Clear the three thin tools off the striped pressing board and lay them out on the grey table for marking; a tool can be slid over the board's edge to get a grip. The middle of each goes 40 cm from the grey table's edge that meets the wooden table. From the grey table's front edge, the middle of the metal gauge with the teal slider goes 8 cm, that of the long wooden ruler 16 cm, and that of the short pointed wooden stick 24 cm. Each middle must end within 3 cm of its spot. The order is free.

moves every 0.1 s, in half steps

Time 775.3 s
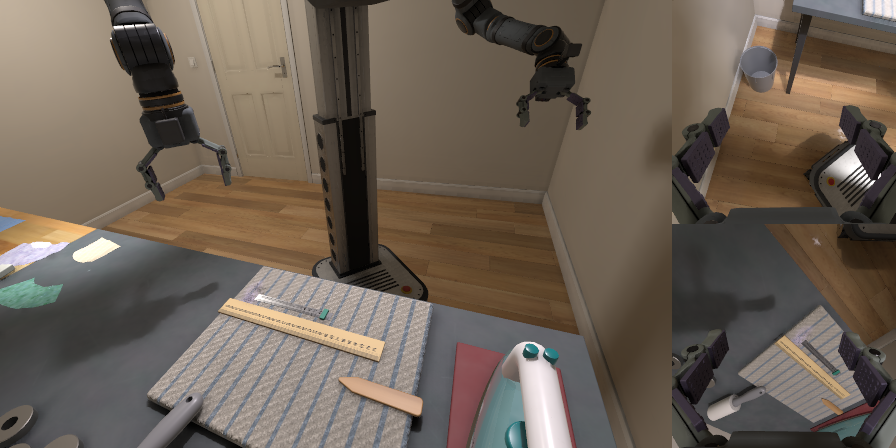C532 R424555380500600500593500538106e396456444 L615554428478566428403490520106e606494544

R500498502 L500498502
R499496496498510500500
R496496481495524497500
R493494464491546494500
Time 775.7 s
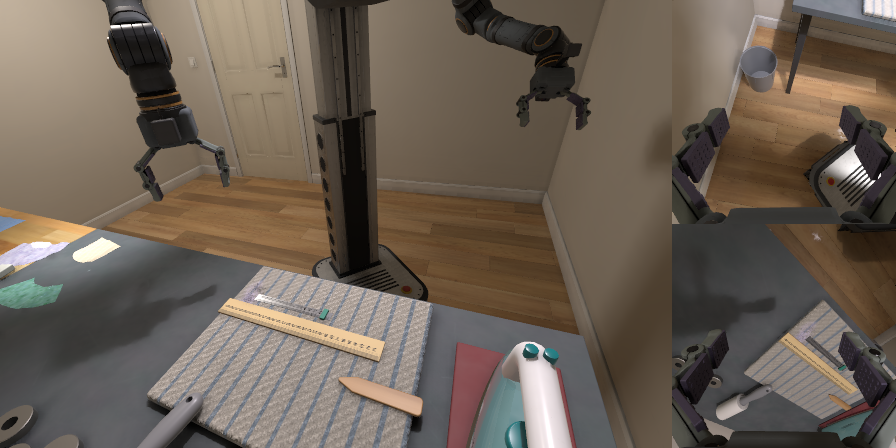C532 R424555378501600499596499529106e396458445 L615554428478566428403490520106e606494544

R492496449488564491460
R494496441486578489460
R498500440487582485460
R507500440489584483460
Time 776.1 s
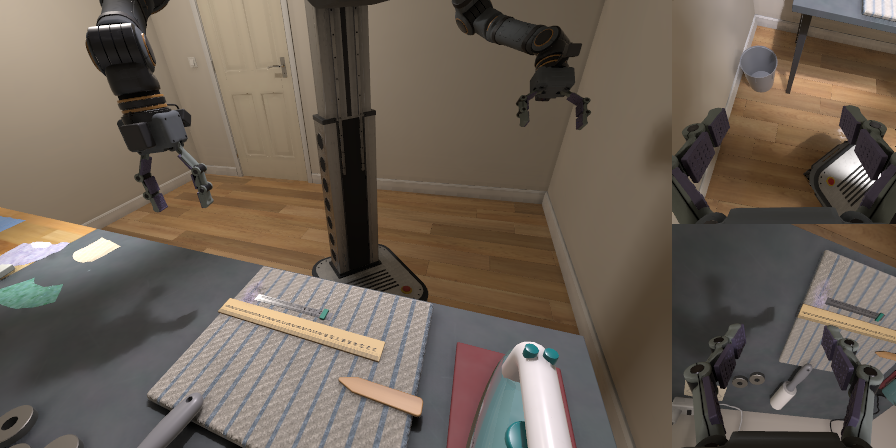C532 R423554367506599490598492483071e399467446 L615554428478566428403490520106e606494544

R514504444492586480467
R524506444494586478500
R530508445497584475500
R542508446500584473500
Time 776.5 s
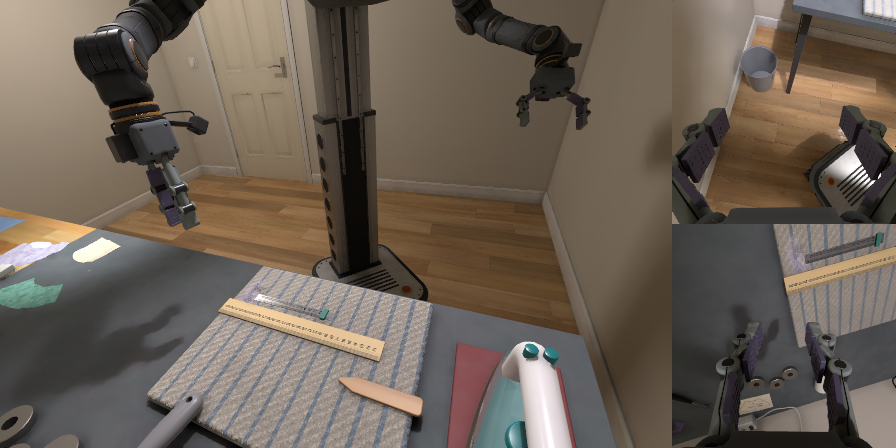C532 R427556358512598484579481442045e405479445 L615554428478566428403490520106e606494544

R552508448502584472500
R566508449507582469500
R577506447509580467500
R591504448513578466500
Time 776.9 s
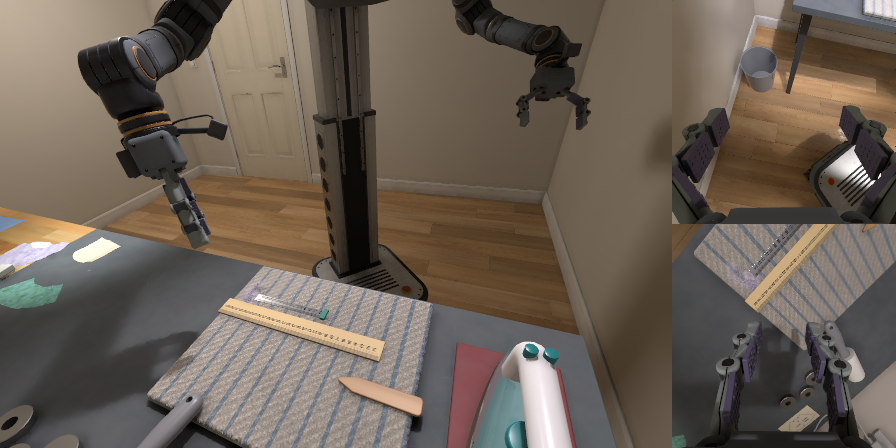C532 R439558347522595480530473408045e416489440 L615554428479566428403490520106e606494544

R603500448516576465500
R615494451520572465500
R618488454521566468500
R617482460521556470500
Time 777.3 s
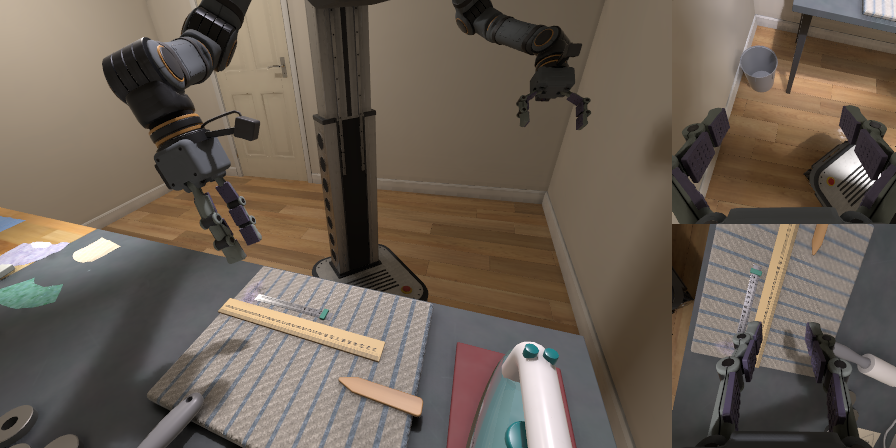C532 R457557339532593480488483402045e431495432 L615554428479566428403490520106e606494544

R609480468520548474500
R593480475517538479500
R571482482514528484500
R545486489508518490500
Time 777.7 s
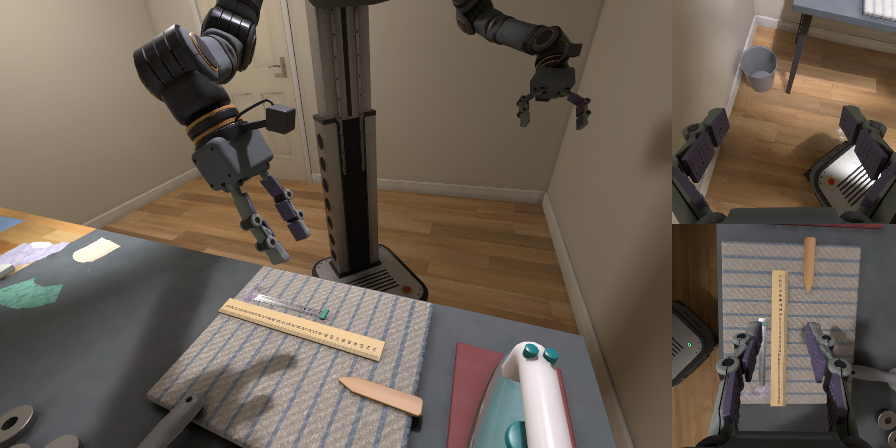C532 R475554334540590481460499408045e443496426 L615554428478566428403490520106e606494545

hold
R506496501
hold
hold
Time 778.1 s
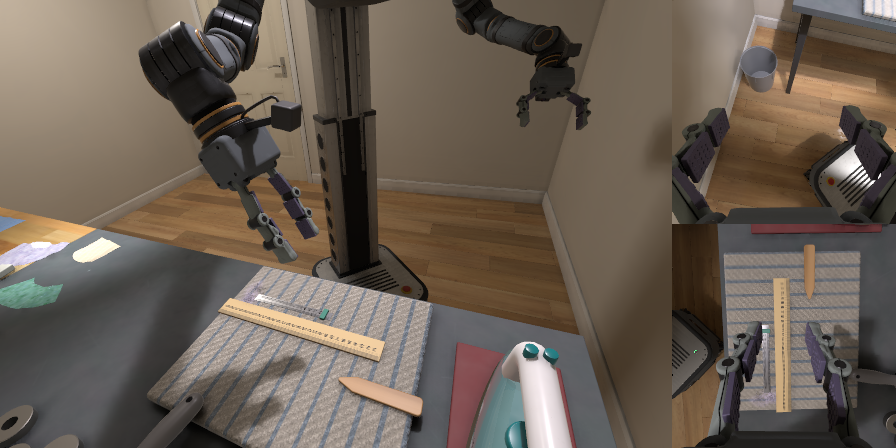C532 R477554333541589481458500409045e444496425 L615554428478566428403490520106e606494545

hold
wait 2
R499496504
hold
hold
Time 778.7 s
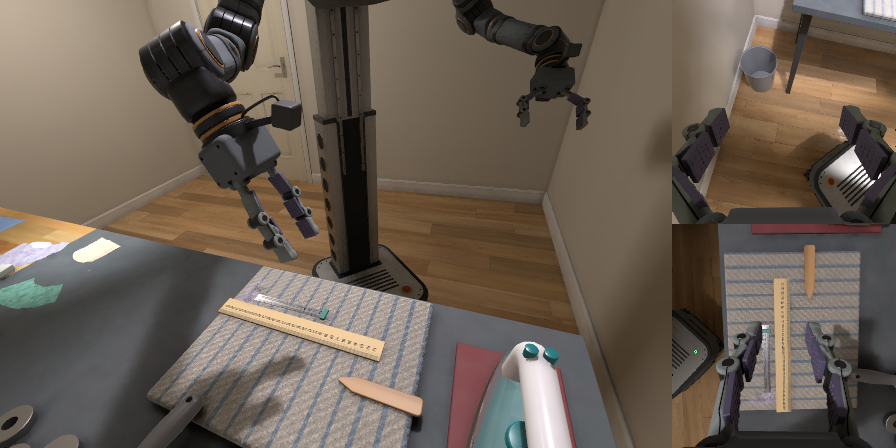C532 R477554333541589481458500409045e444496425 L615554428478566428403490520106e606494545

hold
L500500502
R500506502e503506497 L500506502e498510498
R500518502e503520497 L500520502e498524498
R500534502e502536498 L500534502e500538498
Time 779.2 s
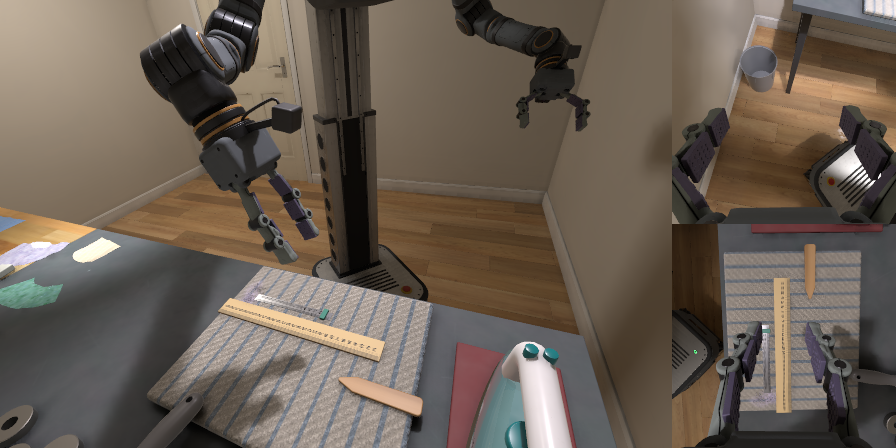C532 R477554334541589481458500409045e444498425 L615555428478566428403490520106e606496544

R500548502e503546497 L500550502e497552497
R500560502e505550497 L500560502e491562494
R500558502e505550497 L500558502e493560494
R500552502e502550498 L500552502e497556497
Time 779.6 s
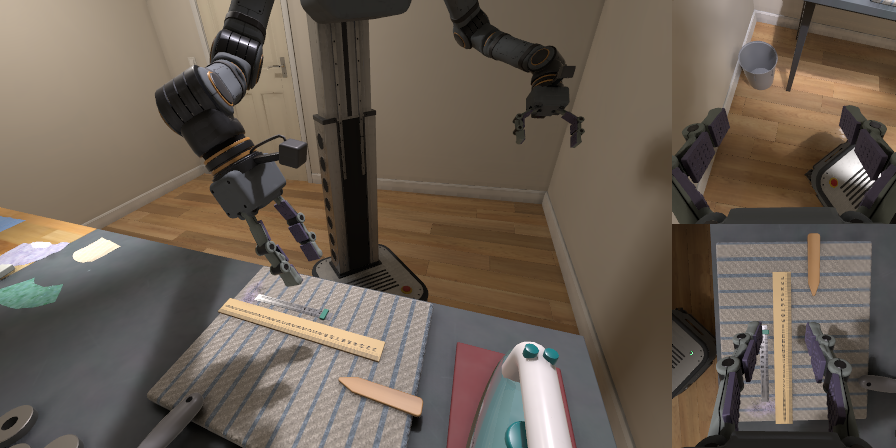C532 R477565334541589481458500409045e445506425 L615566428478566429403490520106e605505544

R498548502e502550498 L500550502e498554498
R497550503e502550498 L500550502e498554498
R499550504e502550498 L500548502e498552498
R500546502e502548498 L500544502e500550498
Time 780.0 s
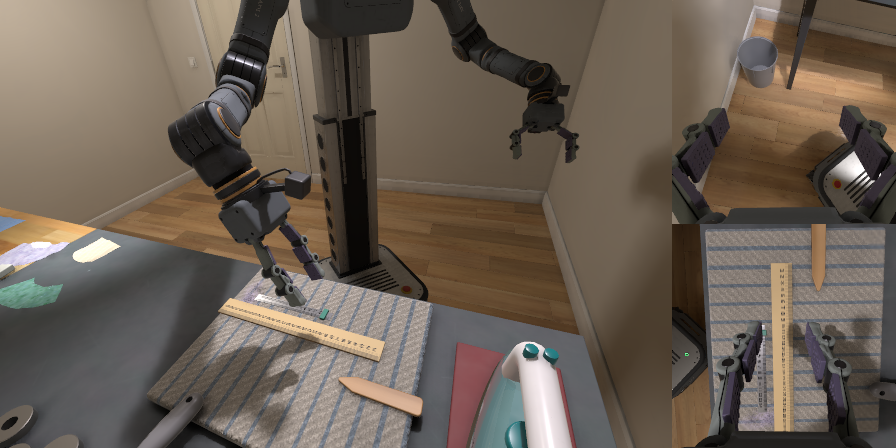C532 R477574334541589481458500409045e445515425 L615575428478566428403490520106e604515544

R500546502e503548497 L500546502e500550498
R500544502e503548497 L500546502e500550498
R500546502e502548498 L500548502e498552498
R500544502e502548498 L500546502e500550498
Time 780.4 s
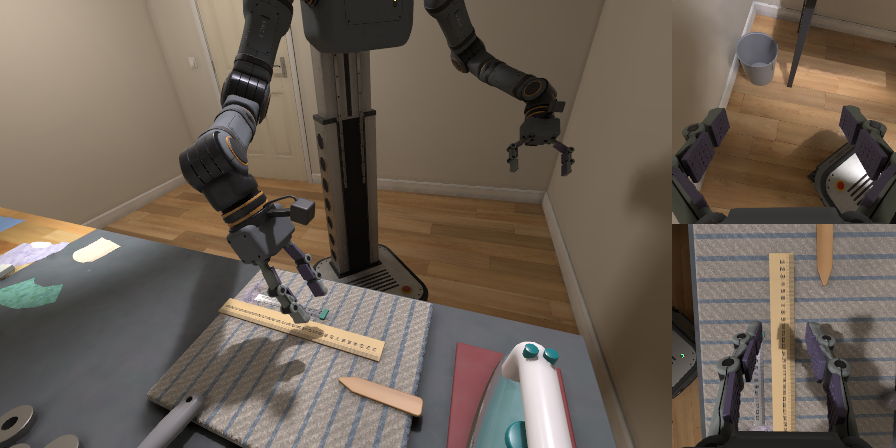C532 R477582334541589481458500409045e445524425 L615583428478566428403490520106e605523544

R500538502e500548498 L500538502e506544501
R500524502e498538498 L500524502e510532502
hold
hold
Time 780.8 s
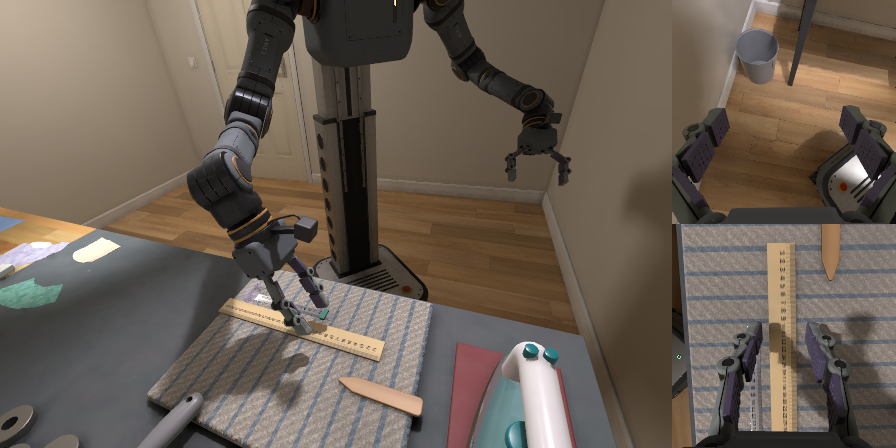C532 R477588334541589481458500409045e444531425 L615589428478566428403490520106e606529545

hold
hold
hold
R515506497
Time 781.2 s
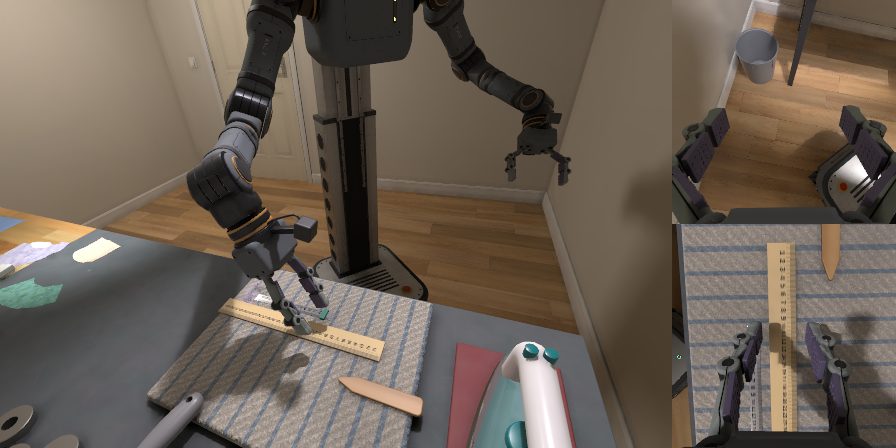C532 R477588334541589481458500409045e444531425 L615589428478566428403490520106e606529545

R528512492
R537520488
R534524487
R526526491
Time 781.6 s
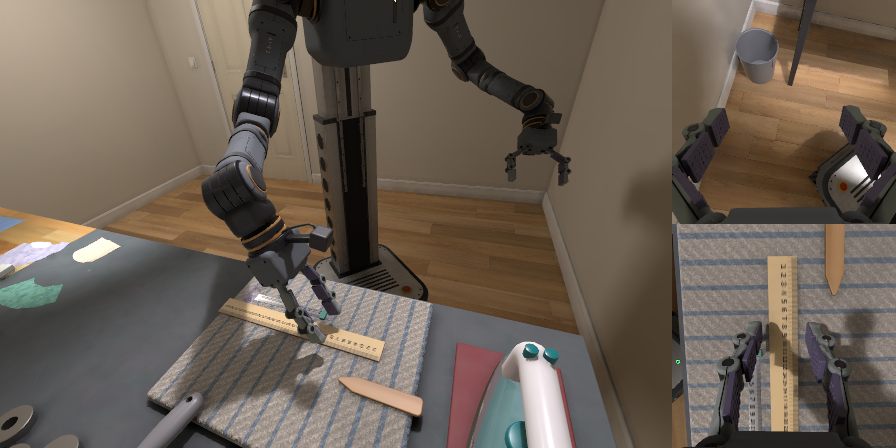C532 R482592331541589481458500409045e450531422 L615589428478566428403490520106e606529545

R520524494
R511520498498500500500
R506514499
R502508500
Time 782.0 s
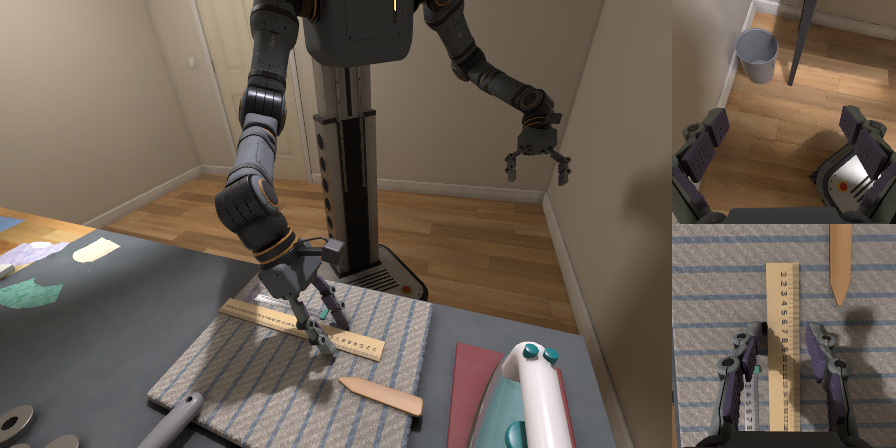C532 R485596330541589481458500409045e453530421 L615589428478566428403490520106e606529545

hold
hold
hold
R500498502500500500460
R500498502500500500460
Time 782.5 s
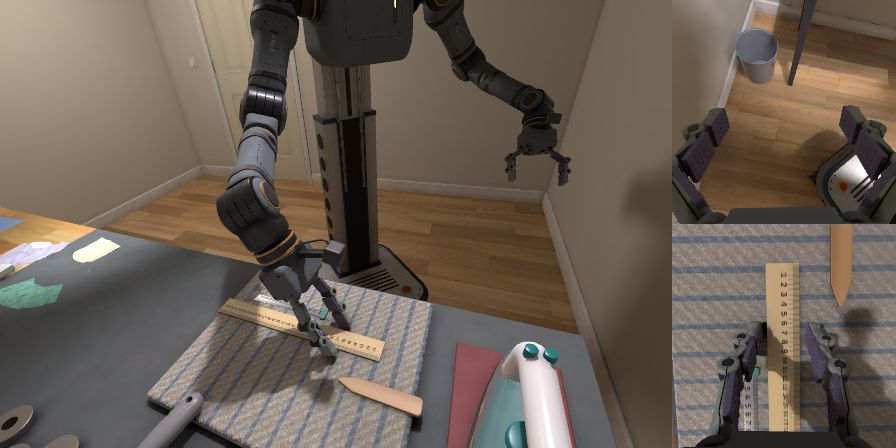C532 R485596330541589481458500409044e454530421 L615589428478566428403490520106e606529545

R500498502500500500460
R498498502500500500460
hold
hold
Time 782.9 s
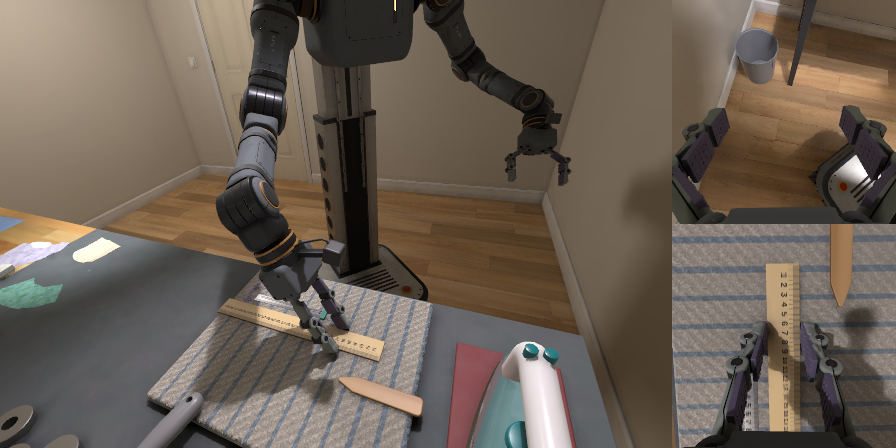C532 R485596330541589481458500409034e454530421 L615589428478566428403490520106e606529545

R500500502
hold
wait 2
R495482505
R488464508
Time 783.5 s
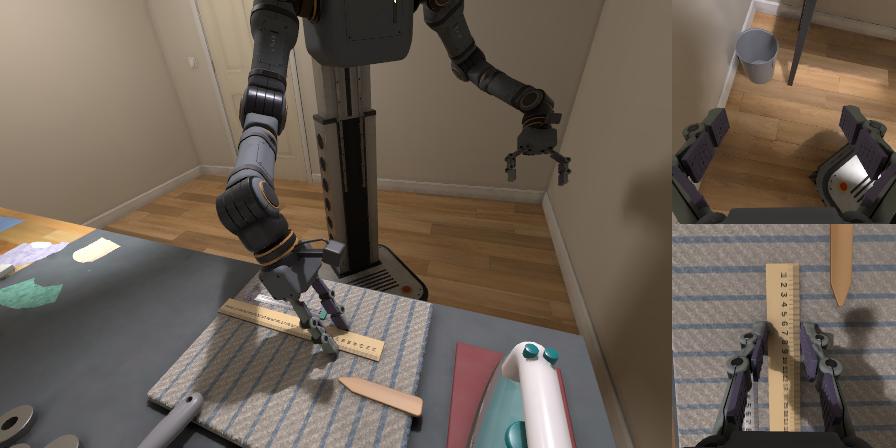C532 R485596330541589481458500409034e453530421 L615589428478566428403490520106e606529545

R473450511
R462452516
R466468513
hold
